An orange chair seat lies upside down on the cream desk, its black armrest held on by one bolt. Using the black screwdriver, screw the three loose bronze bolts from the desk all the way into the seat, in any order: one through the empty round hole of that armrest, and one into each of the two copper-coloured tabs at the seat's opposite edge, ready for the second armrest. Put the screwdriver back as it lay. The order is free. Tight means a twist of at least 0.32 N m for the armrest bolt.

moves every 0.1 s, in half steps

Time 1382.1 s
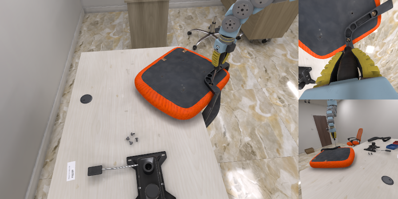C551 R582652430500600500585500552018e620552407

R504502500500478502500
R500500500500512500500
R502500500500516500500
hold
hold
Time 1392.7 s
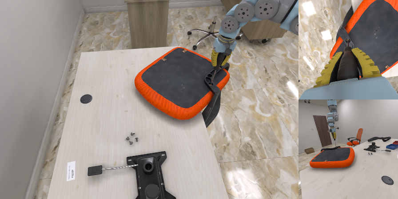C551 R582653429500600499400500500018e627578396

R498496504500600500500
R500498504502596500500
R500498500502598500500
R502496502502602500500
R501496506500582500500
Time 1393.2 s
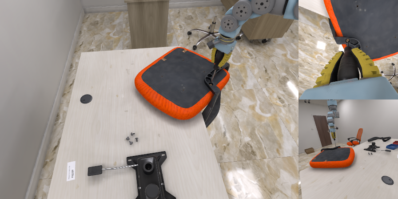C551 R581652430500600500441500581018e621565395

R504500500500540500500
hold
R500498498
hold
hold
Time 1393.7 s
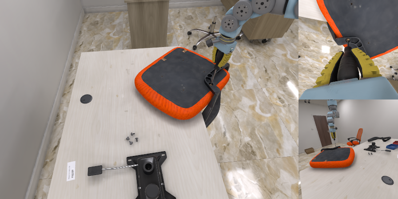C551 R582652430500600500449500586018e622564395

hold
R500500498
R502502496
R502502496
R502500498
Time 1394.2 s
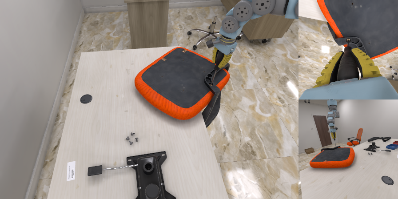C551 R582653429500600500449499586018e621564394

R502500500
R500502500500500498500
hold
hold
hold
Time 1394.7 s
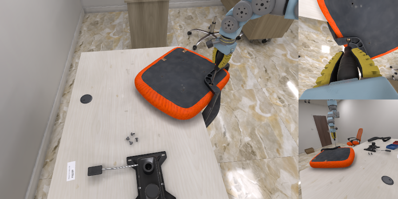C551 R582653429500600500449500586018e621564395

R502500500500520500500
R502500500500540500500
R498502500500546498500
R498502500500546498500
R500502500500546500500
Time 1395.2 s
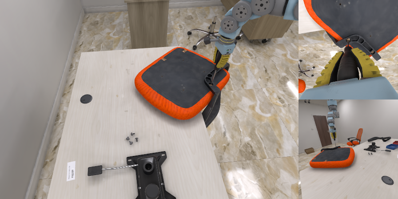C551 R582653429501600500480500598018e621565395

R502502498500546500500
R502502498500546500500
R502502498500546500500
R502502500498546500500
R502502502498544500500
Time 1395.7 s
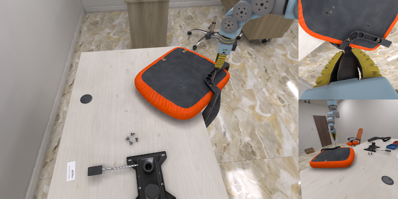C551 R582653430500600500529500596018e621564395

R502502498500526500500
hold
R498502498500500498500
hold
hold
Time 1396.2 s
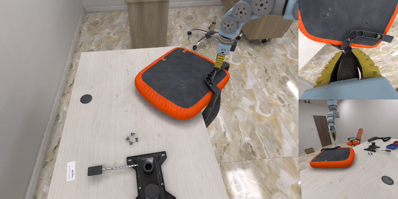C551 R582653429501600500536499593018e621565395

R502500500502500500500
R502500502504500500500
R500500502506500497500
R502500502508500497500
R502500504508500497500
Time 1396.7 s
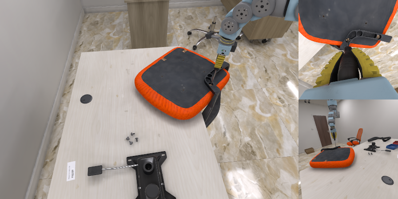C551 R582653429501600503536497593018e621565393

R500500504507500495500
R501500506507500495500
R503502506
hold
hold
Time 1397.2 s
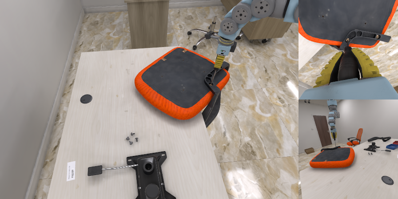C551 R582653429502600504536495593018e621566392

R504502504506458499500
R504500504504416500500
R502500504504402500500
R500500504506398499500e498472498
R500500502506398501500
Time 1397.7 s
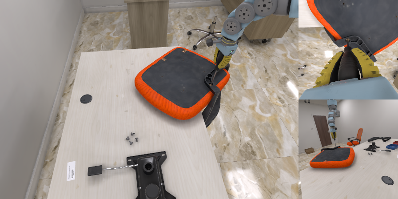C551 R583653429497600505458495591018e621561392

R496500504504398502500
R498502504502396502500
R496500502502394504500
R496500500502392504500
R494498501500390504500
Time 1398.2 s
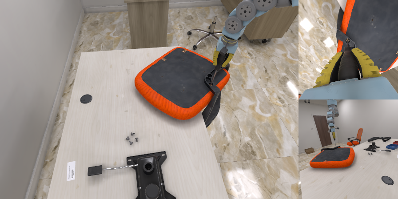C551 R583653429496600501401495513018e621553399

R496498502498390504500
R496500500498392504500
R498500498498392504500
R500500498496392504500
R500500496496394502500
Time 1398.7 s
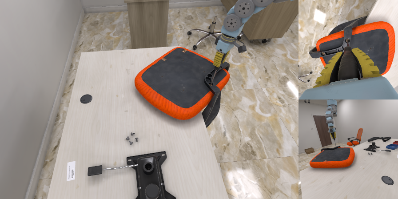C551 R583653430497600496438495421018e621551406

R498500496496394500500
R500500496496394500500
R502500498494394501500
R502500498494394499500
R502502496496394498500
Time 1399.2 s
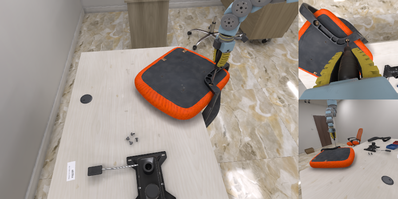C551 R582652430502600495535495407018e622555409

R504504496496392498500e510534503
R502502498496392496500
R502500496497394494500
R506502497498394498500
R504502500498394496500
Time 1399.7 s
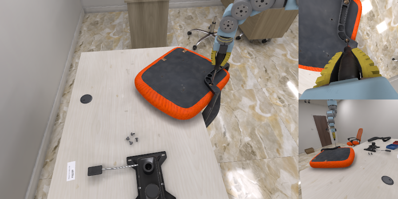C551 R582652430505600499596495473018e625562408

R504502502498394496500
R504502498500422496500
R506498501500468496500
hold
R506498501500500496500
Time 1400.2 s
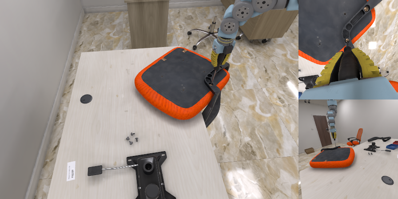C551 R582653430505600502596495528018e626562408

hold
hold
R504500502500530496500
R506500501500574496500
R506500499500600496500
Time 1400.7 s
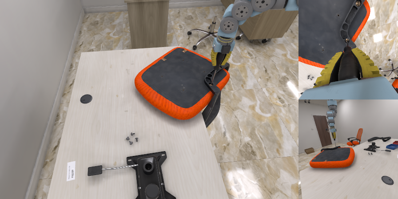C551 R582653430505600500600495493018e626563408

R506498497500608496500
R506498499498608496500
R504498498498608496500
R504498496498608496500
R501498494498606496500
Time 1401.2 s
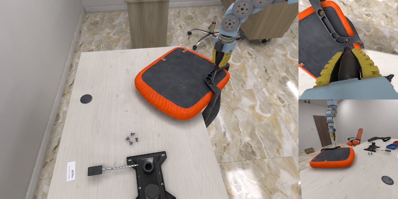C551 R583652430502600496545495411018e624556410

R502498496496606496500
R502502496496606498500
R500498496496606498500
R498498496496606498500
R496498498496606498500
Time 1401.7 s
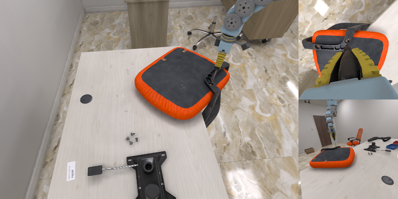C551 R583652430497600495447494415018e622551409

R498500496498606500500
R500500496498606502500
R500500498498606502500
R494498501498606500500
R494498499500606500500
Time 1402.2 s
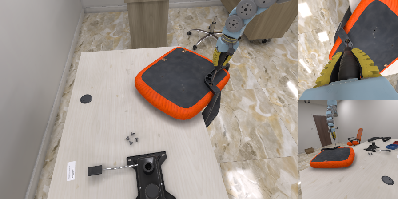C551 R583653429494600500400494501018e621550404

R496498498502608502500
R496498500502608502500e499524456
R498498504500606502500
R500500502502606502500
R497498506502604500500
